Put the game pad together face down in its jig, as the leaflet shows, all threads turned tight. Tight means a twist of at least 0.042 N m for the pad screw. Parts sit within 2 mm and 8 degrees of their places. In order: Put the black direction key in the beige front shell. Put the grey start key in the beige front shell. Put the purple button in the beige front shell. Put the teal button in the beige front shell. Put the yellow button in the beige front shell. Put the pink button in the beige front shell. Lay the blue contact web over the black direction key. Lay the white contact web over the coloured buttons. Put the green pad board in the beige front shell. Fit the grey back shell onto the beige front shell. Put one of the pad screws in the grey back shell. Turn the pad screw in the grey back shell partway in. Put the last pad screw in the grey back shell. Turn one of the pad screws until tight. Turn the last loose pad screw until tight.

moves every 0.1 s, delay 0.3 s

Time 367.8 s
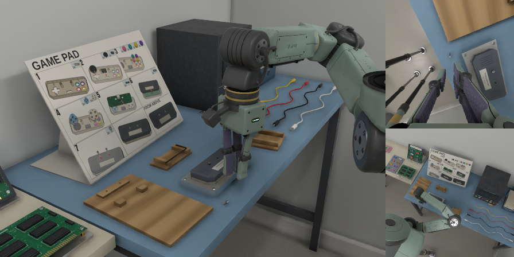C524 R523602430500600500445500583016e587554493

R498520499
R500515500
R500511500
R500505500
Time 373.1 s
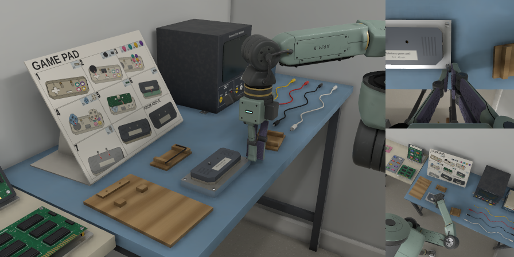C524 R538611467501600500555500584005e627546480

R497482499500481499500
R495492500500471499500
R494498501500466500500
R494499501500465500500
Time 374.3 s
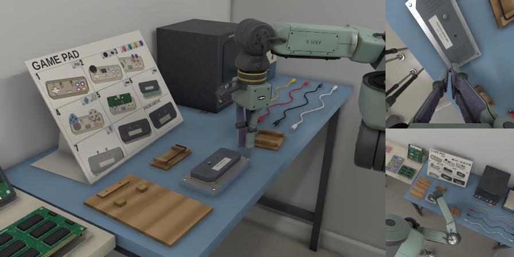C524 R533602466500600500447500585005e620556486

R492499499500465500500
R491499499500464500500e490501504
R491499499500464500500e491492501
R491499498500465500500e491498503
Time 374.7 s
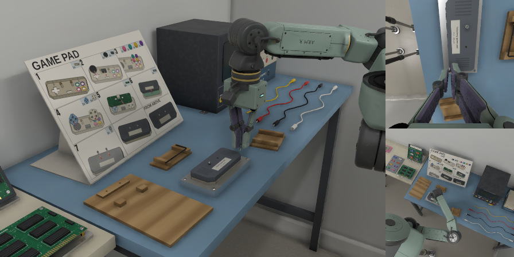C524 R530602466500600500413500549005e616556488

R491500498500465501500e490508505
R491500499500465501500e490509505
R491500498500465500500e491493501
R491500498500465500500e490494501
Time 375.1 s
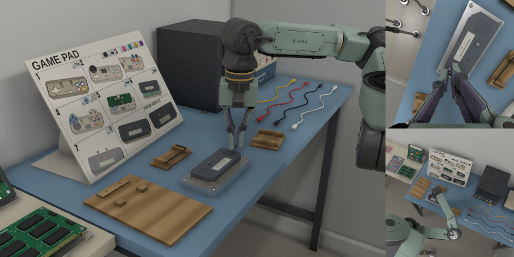C524 R525602466500600500400500493005e612556489

R491499497500465500500e489501503
R492500497500465500500e488507504
R492500497500465500500e491495501
R491500497500465500500e491494501
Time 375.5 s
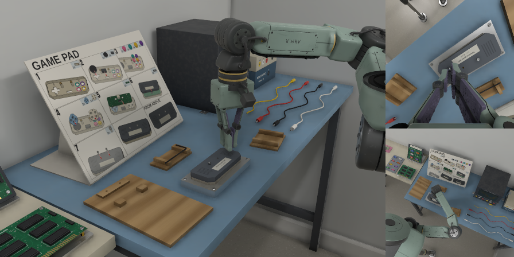C524 R522602465500600500413500451005e608555490

R492499497500464500500e489500502
R492500496500464500500
R492500496500465500500
R492500496500465500500
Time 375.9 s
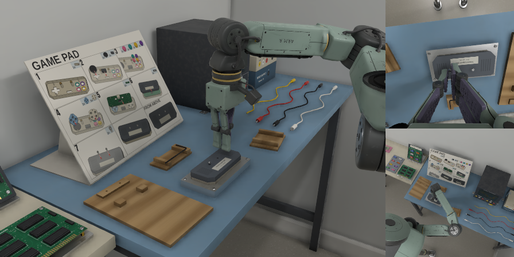C524 R519602463500600500448500415005e603555491

R493501496500465500500
R494501496500466500500
R496504497500474500500
R497507498500483500500
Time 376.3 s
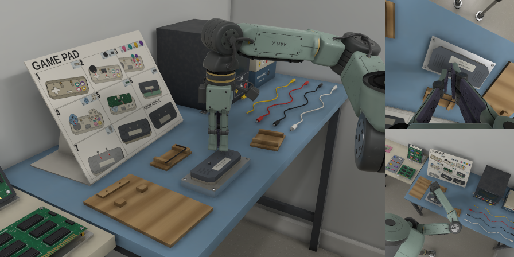C524 R515602462500600500494500400005e598560493

R498506499500492500500
hold
hold
hold
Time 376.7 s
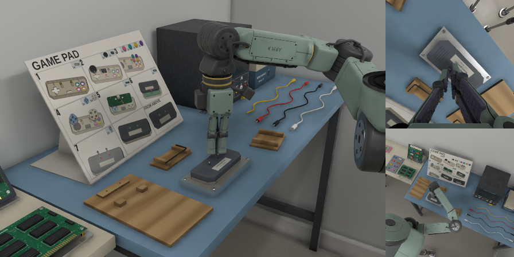C524 R514604461500600500522500402005e596563494

R501502500500500505500
R502505500500500510500
R502506500
R501506500
R500504500500500500500
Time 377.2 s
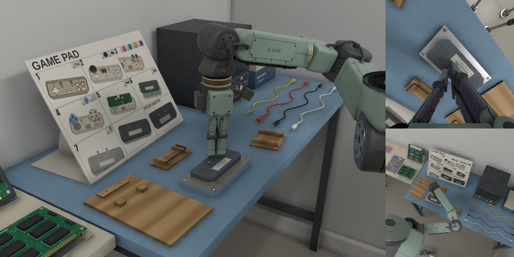C524 R514605461496600500522501402005e600566494

hold
hold
R500501500500500495500
R499502500500500491500
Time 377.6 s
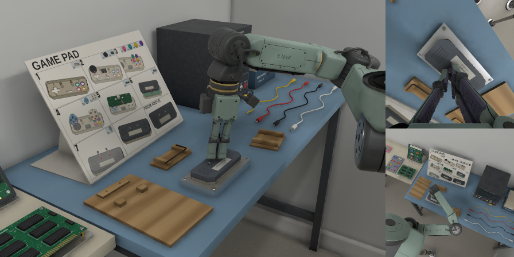C524 R515607461491600500522502402005e601568493

R499502500500500492500
hold
hold
R500500501500525500500
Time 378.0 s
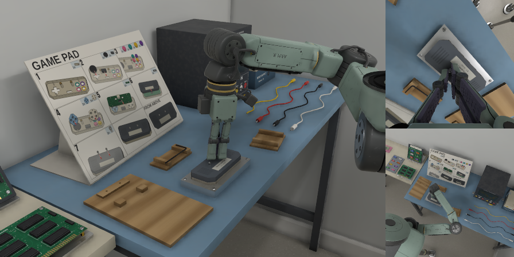C524 R514607461499600500522500402005e597565494

R500500502500550500500
R501500503500561500500
R501500503500561500500
R502500503500563500500e508478495
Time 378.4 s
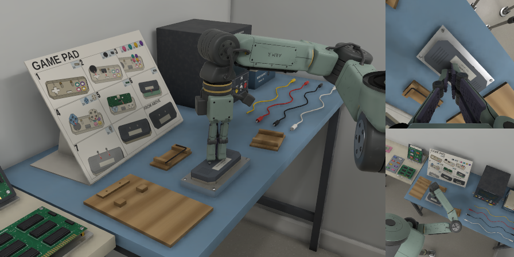C524 R514607461500600500498500400005e597562494

R502500502500564500500
R503500501500563500500
R503500501500563500500
R503500500500562500500
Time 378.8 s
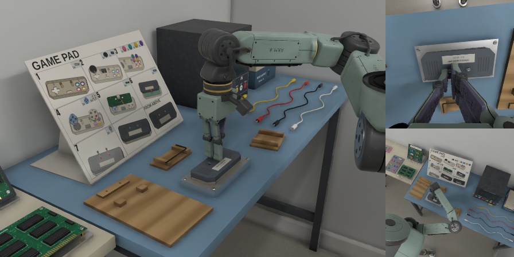C524 R515607462500600500422500437005e600554492

R503500499500563500500
R503500499500562500500e504488495
R503500498500563500500e504493497
R502500498500563500500e501500500
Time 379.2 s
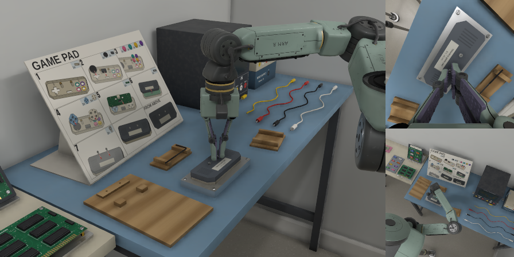C524 R516607463500600500402500522005e603545489

R501500497500564500500e500497499
R500500497500562500500e499500500
R500500497500562500500e499498499
R499500497500563500500e498502501
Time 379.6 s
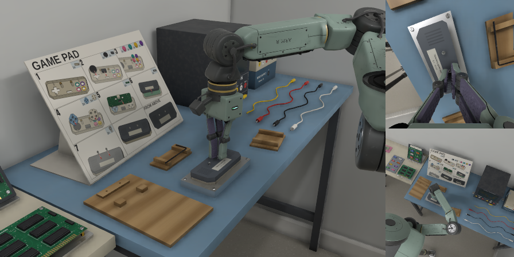C524 R517607462500600500457500590005e604543488

R499500497500563500500e498499500
R498500498500564500500e497504502
R497500498500564500500e497498500
R497499499500563500500e497503502
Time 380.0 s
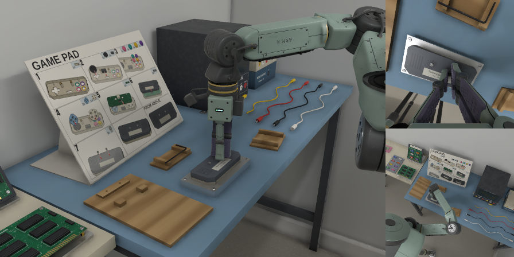C524 R517607461500600500542500591005e603543488

R497499499500564500500e497497500
R497500500500563500500e497501501
R497500501500564500500e498496499
R497500502500563500500
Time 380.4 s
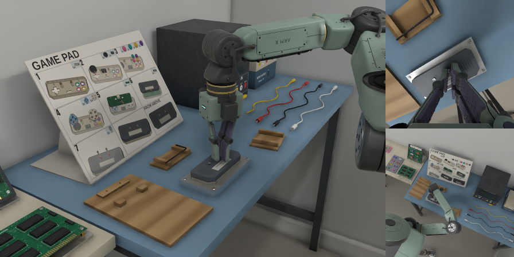C524 R516607460500600500597500523005e602544488

R498499502500558500500
R499499501500538500500
R499500501500516500500
R500500500
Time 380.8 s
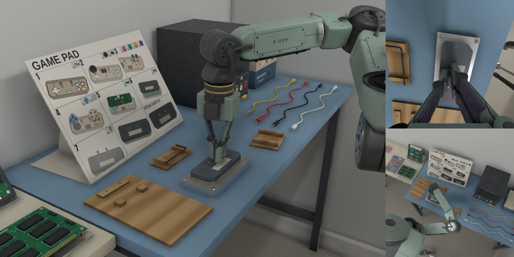C524 R515607460500600500579500439005e601538487

hold
R500499500500500500510
R500499500500500500505
R500499500500496500500
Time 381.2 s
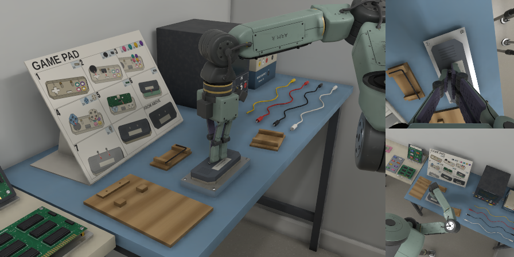C524 R515607460500600500562500422005e601537486

R501499498500476500500
R502500497500453500500e500521509
R503500498500441500500
R503500499500439500500
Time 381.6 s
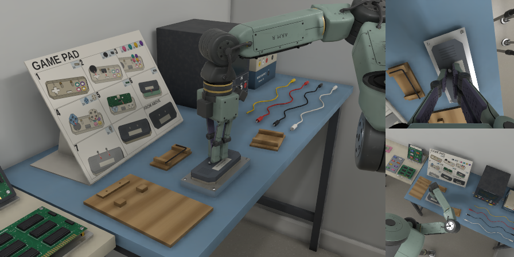C524 R515607460500600500572500430011e601538486

R503500500500440500500
R503501500500439500500e500527508
R503501501500439500500
R503500502500438500500
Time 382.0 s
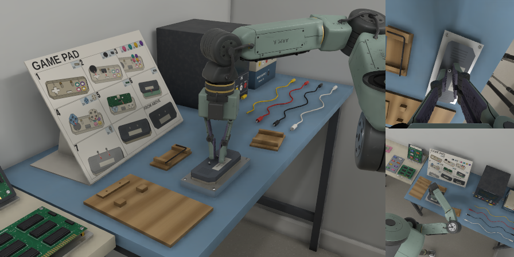C524 R516607460500600500600500508011e601548490

R503500502500439500500
R502500503500439500500
R501500503500438500500e501502500
R500500503500439500500
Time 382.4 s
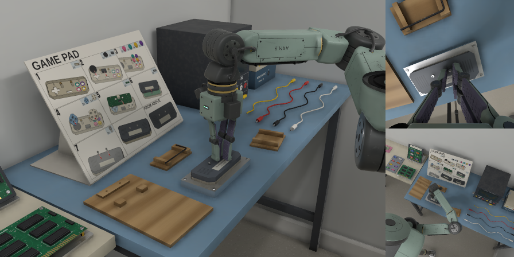C524 R517607460500600500559500581011e601558492

R500500503500439500500e501496499
R499500504500438500500e501500500
R498500504500438500500e499503501
R498500502500439500500e499498500
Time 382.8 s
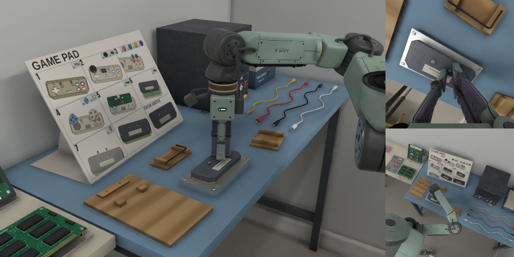C524 R518607461500600500486500599011e601559493

R497500502500439500500
R497500502500439500500e499497500
R496500501500438501500e499499500
R497500500500438500500e496503501
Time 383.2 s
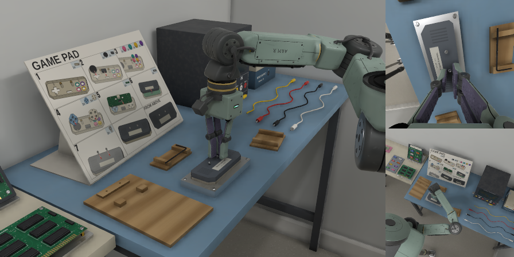C524 R517607463500600500415500553011e601559493

R497500499500439500500e497501501
R496500498500438500500e495497500
R497500498500438500500e494503501
R498500497500443500489e497498500
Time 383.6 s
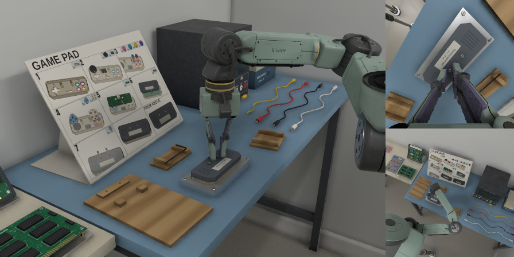C524 R516607463500600500405500469011e599560493

R499500498500463500500e501492499
R500500499500485500500
hold
hold
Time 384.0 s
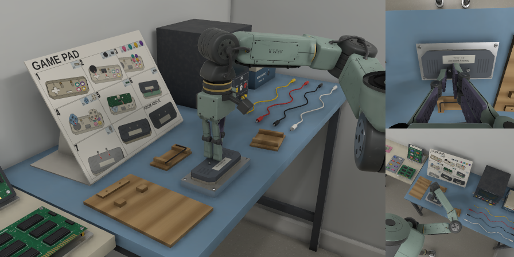C524 R514607462500600500459500409007e598558493

hold
R500500501500504500500
R501500502500525500500
R502500502500548500500
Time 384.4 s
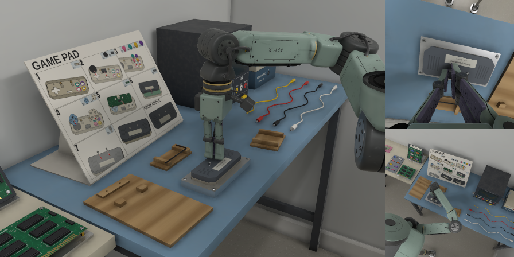C524 R514607462500600500464500407005e598558493

R502500502500560500500
R503500502500561500500e508477493
R503500502500563500500
R504500501500562500500
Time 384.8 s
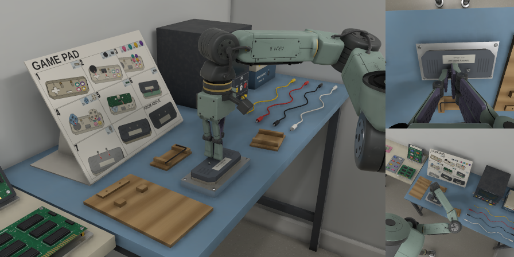C524 R515607462500600500427500431005e600553492

R504500500500562500500e507485494
R504500499500562500500e505494497
R503500498500562500500e502499499
R502500497500563500500e501499499
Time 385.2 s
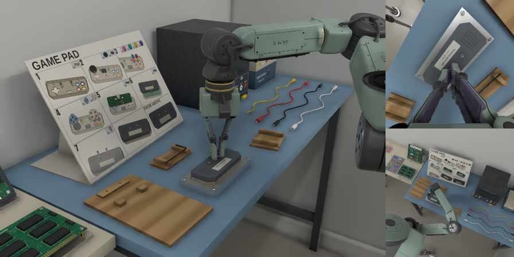C524 R516607463500600500401500514005e603544488

R502500497500562500500e501499499
R501500497500562500500e500499500
R501500497500562500500e499499500
R500500496500563500500e498499500
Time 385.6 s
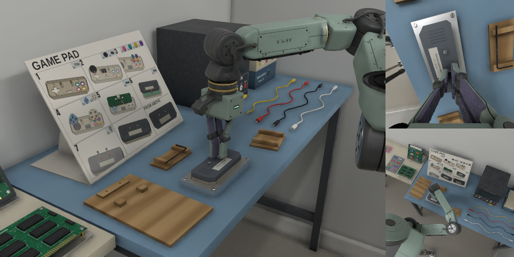C524 R517607462500600500449500586005e604544488

R499500496500563500500e497504502
R498500497500563500500e496501501
R497500497500562500500e497502502
R497500498500563500500e496497500
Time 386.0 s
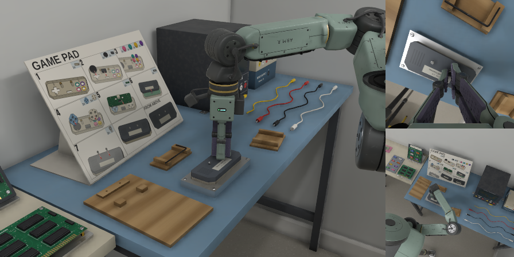C524 R517607460500600500544500590005e604544488

R496500498500563500500e496502502
R496499499500562500500e497497500
R496499500500563500500e497501501
R497500501500563500500e498497500
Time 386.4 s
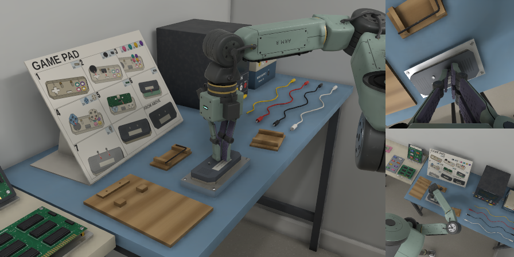C524 R516607460500600500594500533005e602544489

R497500502500563501500
R497500503500559500500
R498499502500539500500
hold
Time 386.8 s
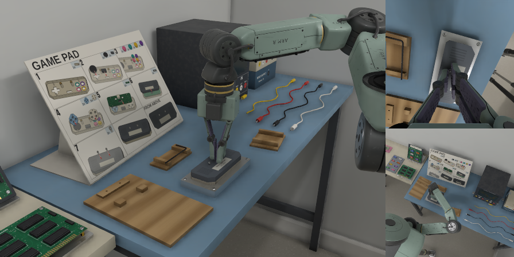C524 R515607460500600500585500448005e601541488

hold
hold
R500499500500500500510
R501499500500496500505
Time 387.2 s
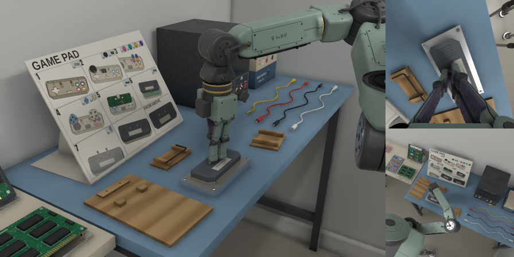C524 R514607460500600500554500416005e600537486

R501500499500476500500e500513505
R502501498500454500500
R503501498500441500500
R503500498500439500500
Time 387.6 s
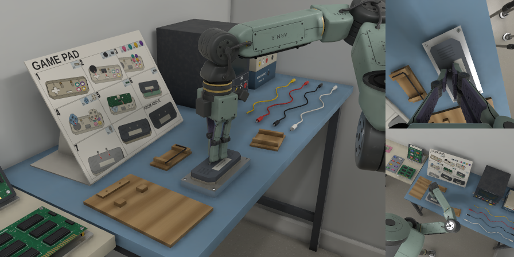C524 R515607460500600500564500423011e601539487

R504500499500438500500e500527508
R503500500500439500500e499528508
R503501501500439500500
R503500501500438500500
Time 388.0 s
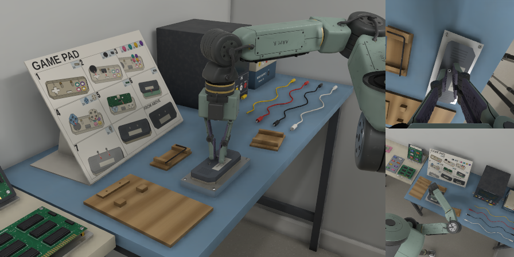C524 R516607459500600500600500497011e601549490

R503500502500439500500
R502500503500438500500e500508501
R502501503500439500500e501500499
R502500503501440500500
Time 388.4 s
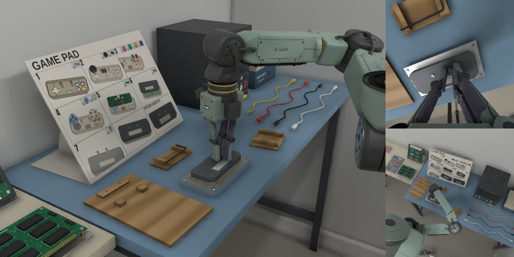C524 R517607460500600500566500575011e601559492

R500500503501438500500e501500500
R499500504500438500500
R499500504500439500500e501500500
R498500503500439500500e500495499
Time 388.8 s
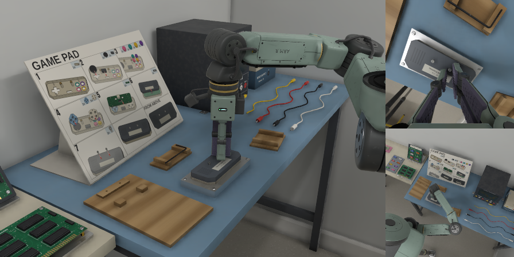C524 R518607461500600500485500599011e601560493

R497500502500440500500
R497500501500440500500e497498500
R496500501500439500500e496497500
R497500501501438500500e495503501
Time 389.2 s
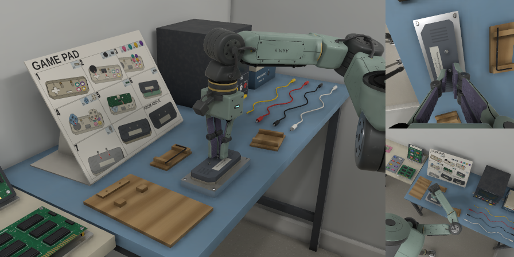C524 R517607463500600500415500552011e601560493

R497500500500439500500e496499500
R497500499500438500500
R497500498500439500500e494503501
R497501497500443500489e497497500
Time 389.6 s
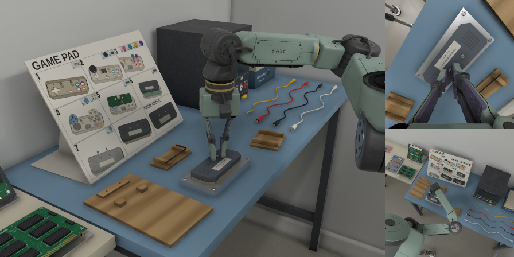C524 R515607463500600500405500468011e600560493

R498501498500464500500
R500500499500485500500
hold
hold
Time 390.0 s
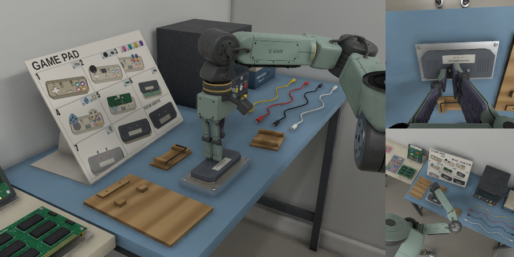C524 R514607462500600500452500413006e598559493

hold
R500500501500504500500e502495499
R501500502500524500500
R502500502500546500500
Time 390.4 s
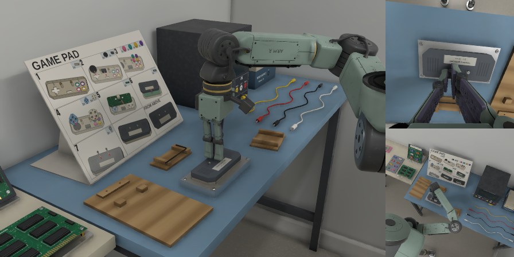C524 R514607462500600500454500411005e598559493

R503500502500559500500
R503500502500560500500
R503500501500560500500
R503500500500560500500
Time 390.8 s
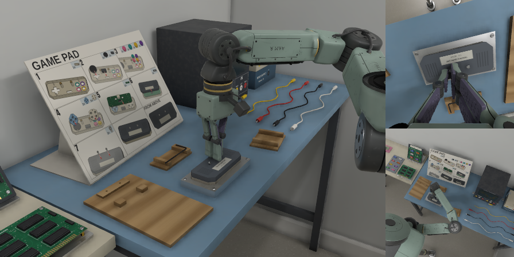C524 R515607463500600500409500458005e600553491

R504500499500561500500
R504500499500562500500e505490496
R503500498500562500500e503493497
R502500498500560500500e501503501
